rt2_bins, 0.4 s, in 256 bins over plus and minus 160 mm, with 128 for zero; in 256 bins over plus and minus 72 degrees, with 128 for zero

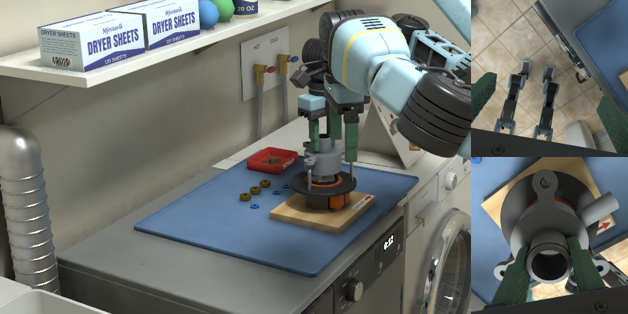R 397 -380 178, 0 0 -100, -86 -51 0, 39. L 432 -20 306, 0 0 -100, 0 -100 0, 110. Base. Camera 735 1301 794, -8 -93 -35, -99 10 -5

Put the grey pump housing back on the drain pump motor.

0 128 128 123 128 128 128 255 128 128 128 128 128 128 0 128 128 128
